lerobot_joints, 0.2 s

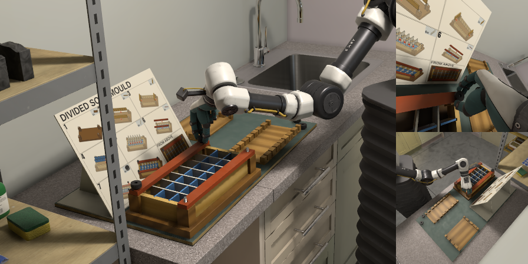R joints 41 -4 68 -43 -107 82, 548 -301 111, 0 0 -100, -4 -100 0, 20, tips 16 27 124, 24 62 125, 7 63 125, -10 41 61, -21 40 55. Torso joints 451. Base. Camera 1240 1172 815, -39 -84 -39, -90 44 -6
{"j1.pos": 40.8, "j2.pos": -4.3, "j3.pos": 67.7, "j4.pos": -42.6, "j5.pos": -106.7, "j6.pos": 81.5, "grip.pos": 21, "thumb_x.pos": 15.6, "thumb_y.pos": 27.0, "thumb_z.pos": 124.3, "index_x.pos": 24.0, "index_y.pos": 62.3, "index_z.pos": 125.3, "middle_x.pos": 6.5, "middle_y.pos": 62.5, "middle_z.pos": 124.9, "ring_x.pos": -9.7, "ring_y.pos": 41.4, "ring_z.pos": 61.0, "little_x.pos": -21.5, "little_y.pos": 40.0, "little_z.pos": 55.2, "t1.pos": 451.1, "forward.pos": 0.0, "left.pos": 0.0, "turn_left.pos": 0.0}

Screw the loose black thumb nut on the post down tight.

{"j1.pos": 40.0, "j2.pos": -4.2, "j3.pos": 69.2, "j4.pos": -42.5, "j5.pos": -106.1, "j6.pos": 79.4, "grip.pos": 22, "thumb_x.pos": 15.6, "thumb_y.pos": 26.4, "thumb_z.pos": 124.4, "index_x.pos": 24.0, "index_y.pos": 64.4, "index_z.pos": 125.3, "middle_x.pos": 6.5, "middle_y.pos": 64.6, "middle_z.pos": 124.9, "ring_x.pos": -9.8, "ring_y.pos": 41.1, "ring_z.pos": 61.1, "little_x.pos": -21.4, "little_y.pos": 39.0, "little_z.pos": 55.7, "t1.pos": 451.1, "forward.pos": -0.1, "left.pos": 0.0, "turn_left.pos": 0.0}
